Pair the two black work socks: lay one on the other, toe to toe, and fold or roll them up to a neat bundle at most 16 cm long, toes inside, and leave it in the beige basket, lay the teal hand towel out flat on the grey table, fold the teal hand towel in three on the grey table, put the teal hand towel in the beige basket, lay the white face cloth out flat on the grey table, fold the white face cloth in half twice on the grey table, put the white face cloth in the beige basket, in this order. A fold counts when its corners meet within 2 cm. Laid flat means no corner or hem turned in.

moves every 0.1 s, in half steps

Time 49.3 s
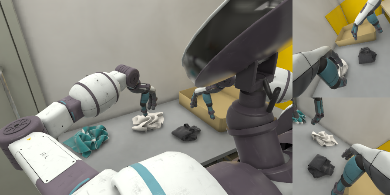C526 R561642489499600500454500589119t521486652i530629653m505630655e677604413 L491632480500600501453501412045t521475653i530409654m506409654e411586368

R450526484501504498500 L393480472500476500500e447484441
R448524483500504500500 L393478472500476500500e449478440
R450524484500506500500 L393478472498476499500e454484440
R456520485 L408480475498480499500e463488448
R466518488500504500500 L425484481499484502500e473490460
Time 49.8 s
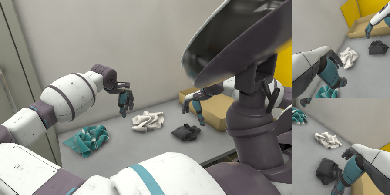C526 R550647486500600500457500590119t521486652i530629653m505630655e667612419 L468627474501600501470501405045t521475653i530409654m506409654e398583352

R478510494 L454492489499490502500e484492474
R492504498 L482494496
L498500499
hold
hold
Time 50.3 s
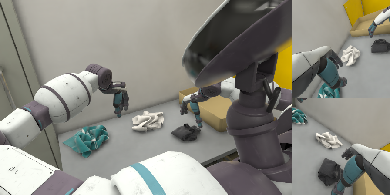C526 R547649485500600500458500591119t521486652i530629653m505630655e665613420 L462626473500600500474500403045t521475653i530409654m506409654e396582349

R492510480
R484522456
R474534430
R471540419
R476550430
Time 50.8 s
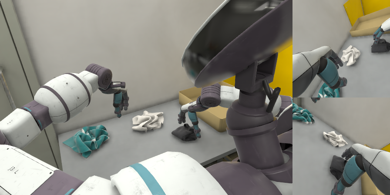C526 R542656471499600500458499591119t521486652i530629653m505630655e665617418 L462626473500600500474500403045t521475653i530409654m506409654e396582349

R488554456
R507548486498500499500e510506489
R522534504
R534516517
R540506518
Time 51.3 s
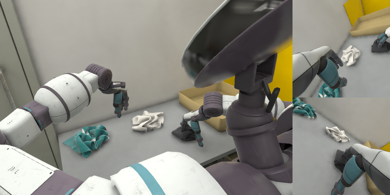C526 R546665469500600500458500591119t521486652i530629653m505630655e668619415 L462626473500600500474500403045t521475653i530409654m506409654e396582349

R541498520
R541498520
R541500520
R542504518
R542504518
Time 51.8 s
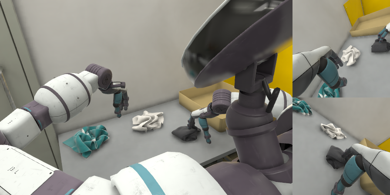C526 R556665474500600500458500591119t521486652i530629653m505630655e676613410 L462626473500600500474500403045t521475653i530409654m506409654e396582349

R540502519
R534490521
R524478523
R505458522
R481446522e480494523
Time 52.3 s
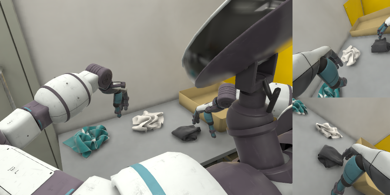C526 R563661479500600500458500591119t521486652i530629653m505630655e680608408 L462626473500600500474500403045t521475653i530409654m506409654e396582349

R447448527
R424460532
R420478528
R436484522
R465492512
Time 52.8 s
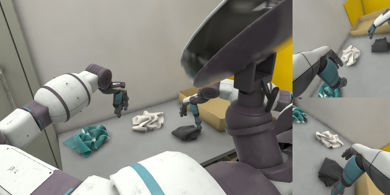C526 R546651486500600499458501591119t521486652i530629653m505630655e665614420 L461626473500600500474500403045t521475653i530409654m506409654e396582349

R488496503
hold
hold
hold
hold
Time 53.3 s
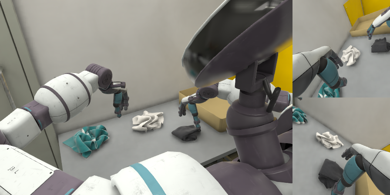C526 R545651486500600500458500591119t521486652i530629653m505630655e663615420 L462626473500600500474500403045t521475653i530409654m506409654e396582349

R502520501
R504540502
R504556502
R501556503e504514493
R500556500e504514493
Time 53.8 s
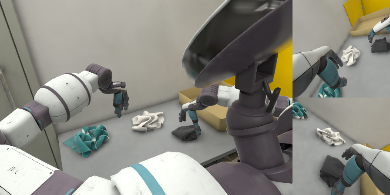C526 R546661486500600500458500591119t521486652i530629653m505630655e664618419 L462626473500600500474500403045t521475653i530409654m506409654e396582349

R500552500e502514492
R500548500
R500542500
R500528500
R498510499
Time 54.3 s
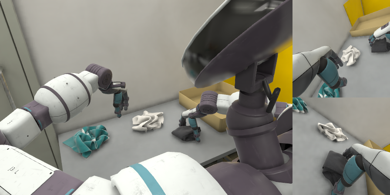C526 R546672487500600500458500591119t521486652i530629653m505630655e664622417 L462626473500600500474500403045t521475653i530409654m506409654e396582349

hold
Rt500502501i500493502m501499500
Rt500505502i500490502m501495500
R500502500t500508501i500487501m501491500
Rt500510501i500488500m500488500
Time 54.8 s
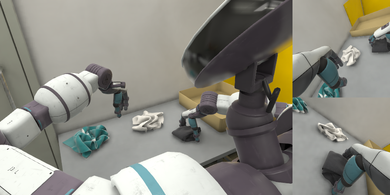C526 R545672486500600500458500591108t521493653i530617655m506625654e664622417 L462626473500600500474500403045t521475653i530409654m506409654e396582349

Rt500510500i500490499m500487500
Rt500511500i500490500m500488500
Rt500511500i500490500m500488500
Rt500511500i500489500m500488500
Rt500512500i500489500m500488500
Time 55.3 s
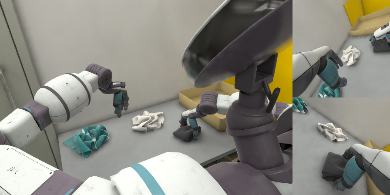C526 R545672486500600500458500591076t521508653i530602654m506608654e664622417 L462626473500600500474500403045t521475653i530409654m506409654e396582349

Rt500511500i500488500m500488500
Rt500510500i500488500m500488500
Rt500510500i500488500m500489500
Rt500510500i500488500m500489500
Rt500510500i500495500m500489501
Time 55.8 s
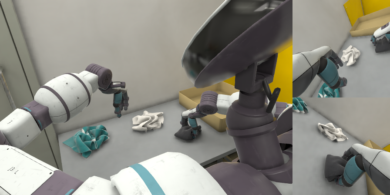C526 R545671486500600500458500591046t521522653i530587655m506590654e664622417 L462626473500600500474500403045t521475653i530409654m506409654e396582349

Rt500510500i500494500m500491501
Rt500510500m500496500
Rt501505499i500495499m500498499
Rt502518496i499486497m500492498
Rt503528492i499479494m500488497
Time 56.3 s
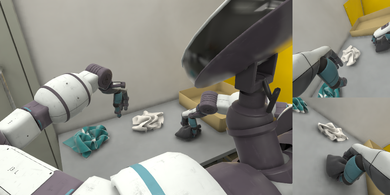C526 R546672486500600500458500591023t522535652i530578654m506581654e664622417 L462626473500600500474500403045t521475653i530409654m506409654e396582349

Rt502525493
Rt501513496i500489497
Rt501505499i500494499m500497500
Rt501501500i500497500m500498500
Rt501500501i500498500m500498500
Rt501499501i500498500m500498500
Rt501499501i500499500
Rt501500500
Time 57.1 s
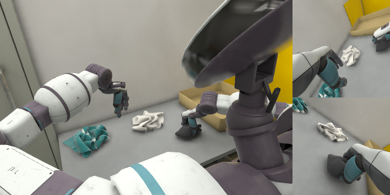C526 R546672486500600500458500591016t521537653i530573654m506575654e664622417 L462626473500600500474500403045t521475653i530409654m506409654e396582349

Rt501500500m500499500
Ri500500501
Rt501500500
hold
Rm500499500
Rt500501500
R500492500
R500472500
R499448502
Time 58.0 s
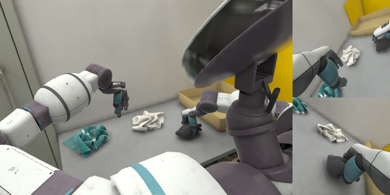C526 R546670486500600500458500591019t521535653i530573655m506575654e664621417 L462626473500600500474500403045t521475653i530409654m506409654e396582349

R499428502
R500418500
R500416500e499468515
R500416500e496466518
R501416503
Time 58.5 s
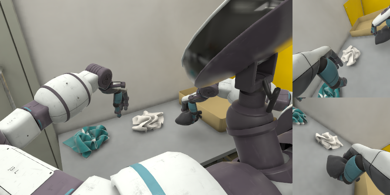C526 R545650486500600500458500591019t521535653i530573655m506575654e664614421 L462626473500600500474500403045t521475653i530409654m506409654e396582349

R502426501
R500434500
R500456500
R500478500
hold
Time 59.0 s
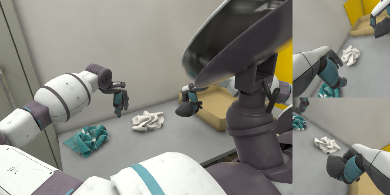C526 R546636486500600500458500591019t521535653i530573655m506575654e662610423 L462626473500600500474500403045t521475653i530409654m506409654e396582349

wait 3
R503500504
R520500514
R545500526
R573500542
R592500554e557466466
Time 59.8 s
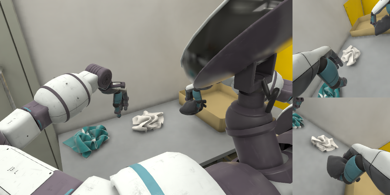C526 R553636491500600500458500591019t521535653i530573655m506575654e667608420 L461626473500600500474500403045t521475653i530409654m506409654e396582349

R601498563e558462464
R603500564e551464465
R600500564e543472467
R600500564e536472473
R602500565
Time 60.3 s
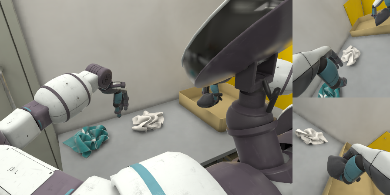C526 R579636507500600499458501591019t521535653i530573655m506575654e679600412 L462626473500600500474500403045t521475653i530409654m506409654e396582349

R600502564
R594518559
R580538550
R553564533
R525584517
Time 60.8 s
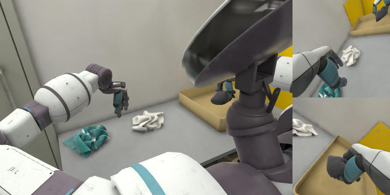C526 R601643520499600499458501591019t521535653i530573655m506575654e683598408 L462626473500600500474500403045t521475653i530409654m506409654e396582349

R505598503
R500596500e501516494
R499582497e500514496
R500562500
R499550497
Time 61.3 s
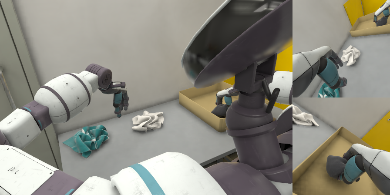C526 R601663521500600499458500591019t521535653i530573655m506575654e683603407 L462626473500600500474500403045t521475653i530409654m506409654e396582349

R500540500
R500524500
hold
hold
hold
hold
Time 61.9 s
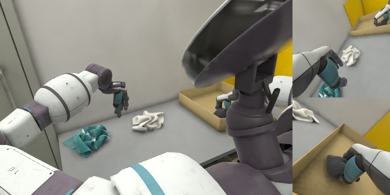C526 R601670521500600500458500591019t521535653i530573655m506575654e682605407 L462626473500600500474500403045t521475653i530409654m506409654e396582349

Rt500498501i500504501m500503501
Rt500485502i500519502m500518503
Rt500471501i500536501m500535501
Rt500469499i500530500m500529500
Ri500531496m500523498
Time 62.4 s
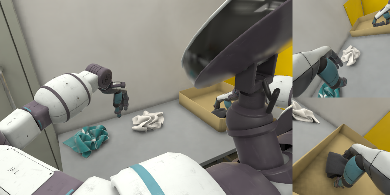C526 R601670521500600500458500591079t521506654i530606656m506606656e683605407 L462626473500600500474500403045t521475653i530409654m506409654e396582349

Ri500516497m500520497
Ri500507499m500518497
Rm500514497
Ri500497501m500501500
Rm500493501
